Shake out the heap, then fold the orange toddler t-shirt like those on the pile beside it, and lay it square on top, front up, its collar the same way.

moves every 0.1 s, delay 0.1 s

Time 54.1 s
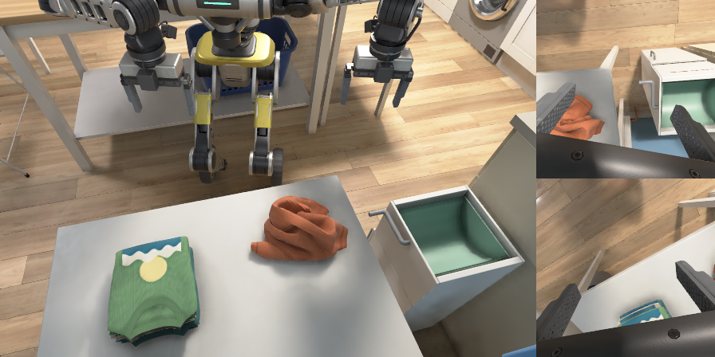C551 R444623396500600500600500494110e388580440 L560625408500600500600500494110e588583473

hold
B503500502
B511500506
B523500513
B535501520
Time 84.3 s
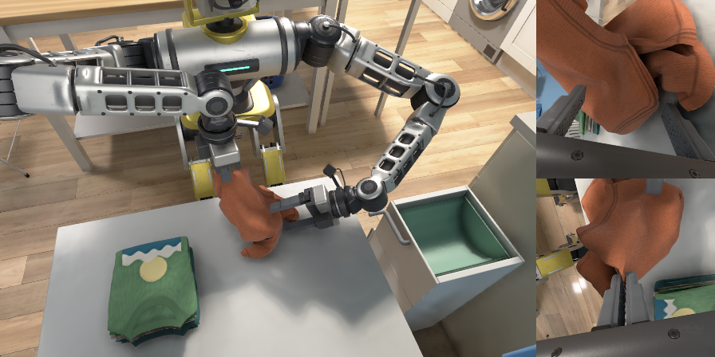C551 R480639362500600500533500406004e410570347 L508670356409542496541591502088e599623412

L484503501
L486503501
L488503501
hold
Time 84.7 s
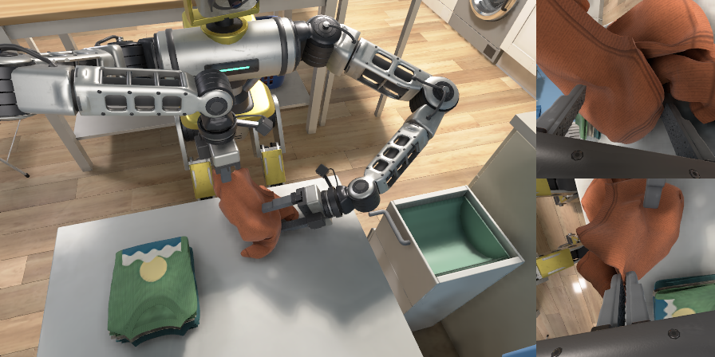C551 R479639362500600500533500406004e410570347 L504670355409542496542591502088e598623410

hold
hold
R501499500 L496501501
R502497500 L498500501
R502495500 L500499501
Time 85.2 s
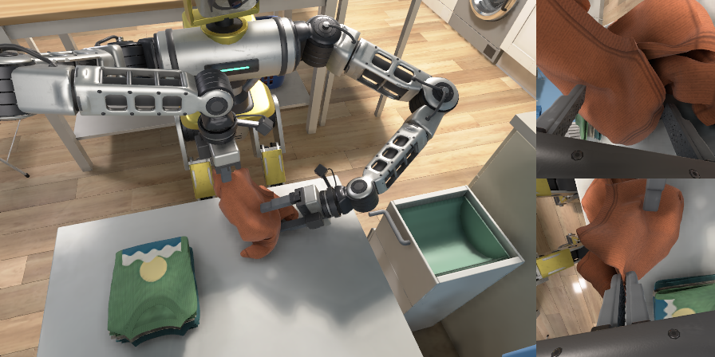C551 R480639362500600500533500406004e410570347 L503670355409542496541591502088e598623409

R503494500 L504499501
R504493500 L506499501500500501497
R505492500 L506499501
R505492500 L505499500
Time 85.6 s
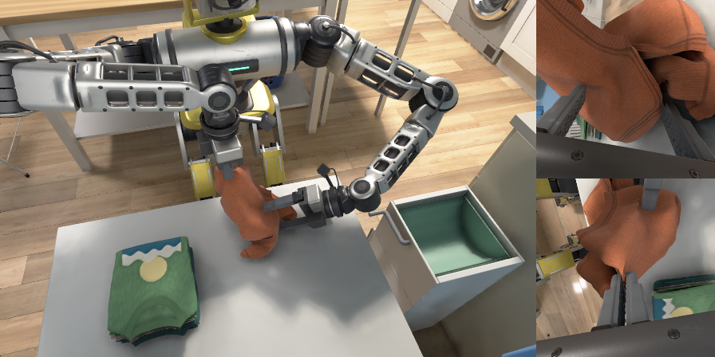C551 R481636362500600500533500406004e411569347 L505669356409540496540592502086e598624411

R504493500 L505500500
R504493500 L504500500
R504494500 L503500501
R503495500
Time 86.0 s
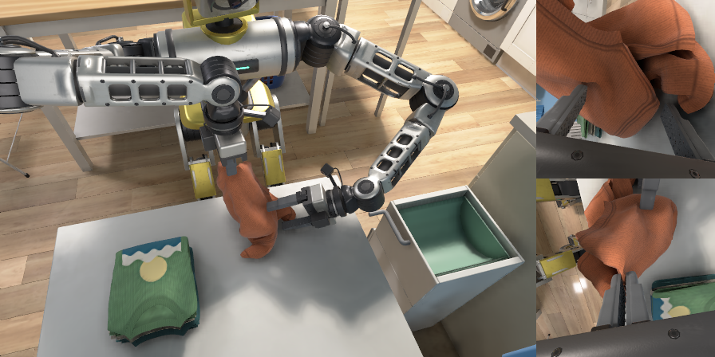C551 R483633362500600500533500406004e413568347 L507669356408540496540592502086e599624412

R502496500 L500500500500500500503
hold
hold
hold
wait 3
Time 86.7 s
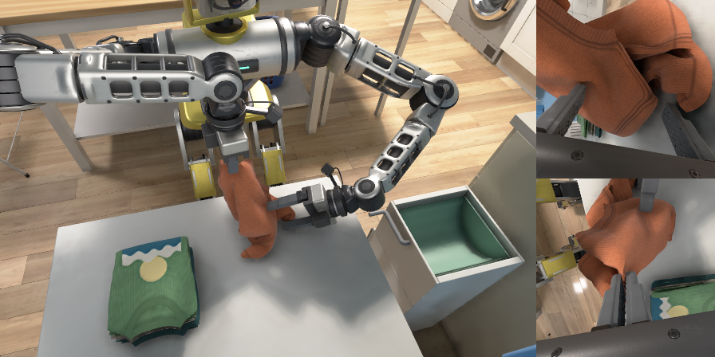C551 R484632362500600500533500406004e414567348 L507669356408540496540592502089e599623412

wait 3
R500498499
R500497499 L500499500500500502504
R499496498 L500498500499499503500
R499495498 L500497501499499503504
R499493498 L500496501500499504500
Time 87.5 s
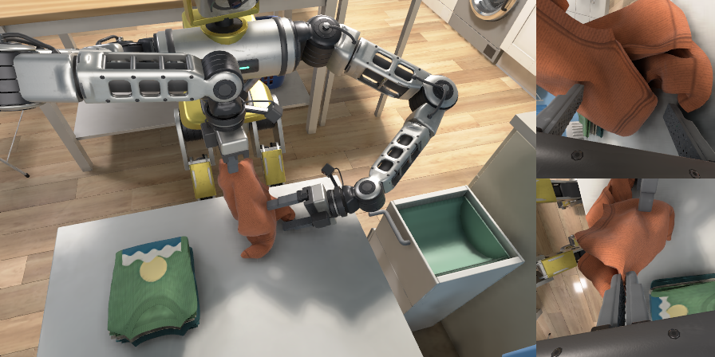C551 R484631362500600500533500406004e413567348 L507669356408538496538593502093e599624413

R499493498 L500497500500499505504e500509506
R499493498 L500497500500499505500
R499493498 L500497501500499505504e499510507
R499494498 L500496500500499504500
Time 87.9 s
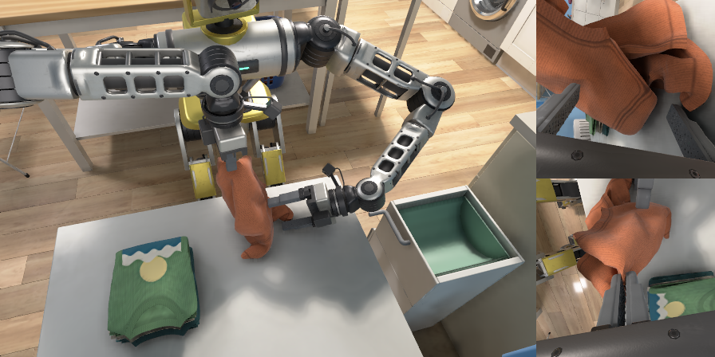C551 R483628361500600500533500406004e412567348 L507667357405532494532595502101e599627415

R499495498 L500497500500499504500e499508506
R499495498 L500497500e499508505
R499496498 L500499501500500502500e499507504
hold
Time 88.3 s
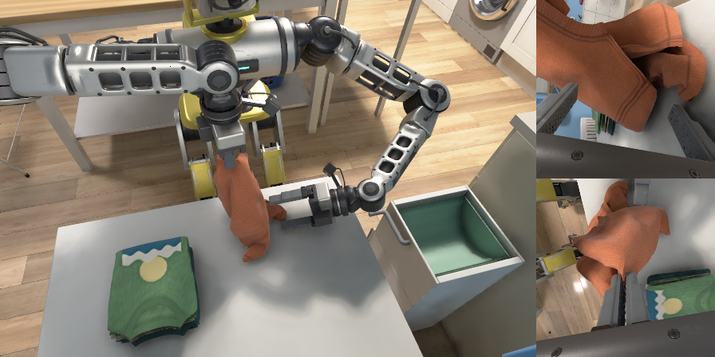C551 R483625360500600500533500406004e411566349 L507666357404527493527596502105e599630418

L500500500500500501500
hold
hold
hold
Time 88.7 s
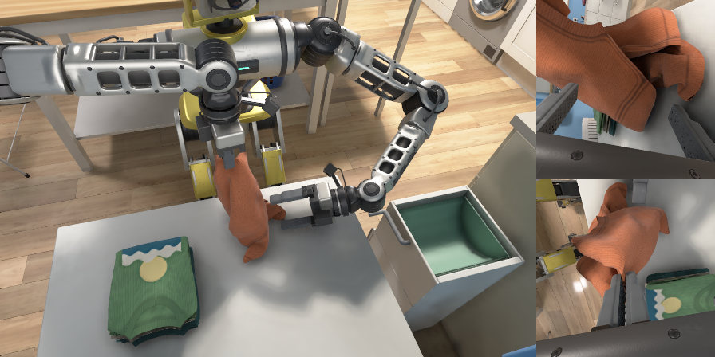C551 R483625359500600500533500406004e411566349 L507666357404525493525597502105e598631418

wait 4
R500498500 L502498500501498500500
R500497499 L506496500503496500493
R501494498500501500500 L510493500505493499500
R501493498500502500500 L513491499506491499488
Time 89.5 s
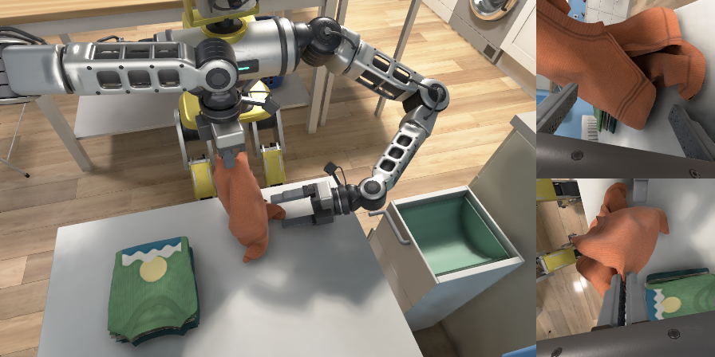C551 R483624359500600500533500406004e411566349 L508665357404526491525597504103e599630420

R501491498500503500500 L514490499508489500500
R501490496500503500500 L514489499509489501494
R501488495500503500500 L512490499509489502500e505494518
R501489495500503500500 L508492499509489503497e503499517
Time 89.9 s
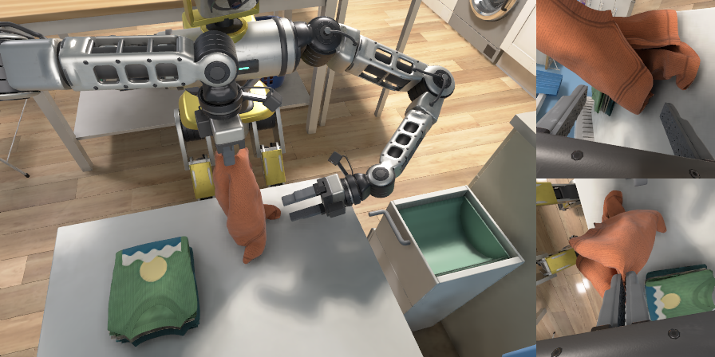C551 R483621358500600500529500404004e411565350 L514661357406527480524595519085e602625426

R501489496500504500500 L504495499509490503500
R501490495500504500500 L501496499509491503496
R501491495500503500500 L501497499510491503500
R501493495500503500500e501494504 L501497499511490503496
